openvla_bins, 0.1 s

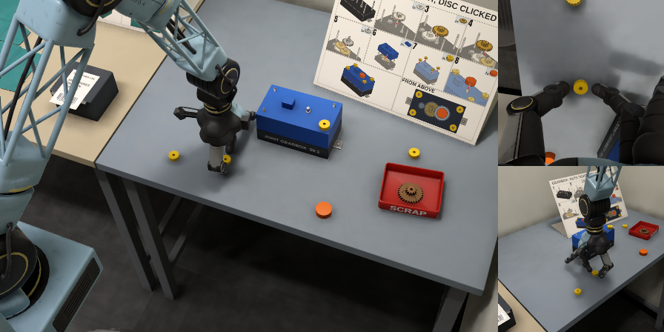R -54 -22 1597, 6 59 80, 26 -79 56, 36, tips 0 -31 176, 30 123 158, 0 28 178, -30 125 157. Base. Camera 1291, -6 -59 -80

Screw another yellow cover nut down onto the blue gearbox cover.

128 128 128 128 128 128 55 128 131 128 128 128 128 128 126 128 128 128 128 128 128 128
